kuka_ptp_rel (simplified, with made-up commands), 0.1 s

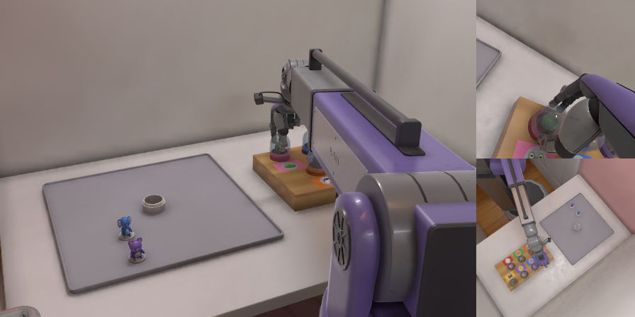R joints 74 85 200 3 -48 -4, 283 -753 81, 0 0 -100, 32 -95 0, 44, tips 16 15 122, 24 73 123, 6 73 123, -8 29 65, -16 31 56. Torso joints 641. Base. Camera 151 422 605, 18 -88 -43, -98 -20 0

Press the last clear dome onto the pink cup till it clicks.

PTP_REL {A1 0.00, A2 -0.10, A3 0.2, A4 0.00, A5 0.09, A6 -0.01}
GRIP(28.4)
